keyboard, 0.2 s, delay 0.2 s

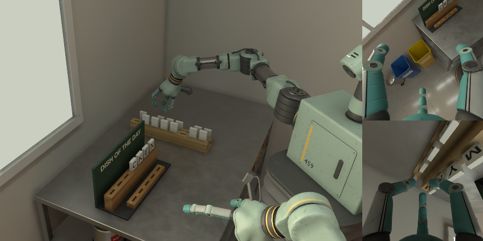R -40 854 1445, -35 92 15, -39 0 -92, 32, tips 0 -25 146, 21 12 147, -21 12 146. L 114 628 559, -58 64 49, 61 -5 79, 142, tips 0 82 147, 71 -41 147, -71 -41 147. Base. Camera 991, 3 54 84, 100 -6 0

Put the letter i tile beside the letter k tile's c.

-
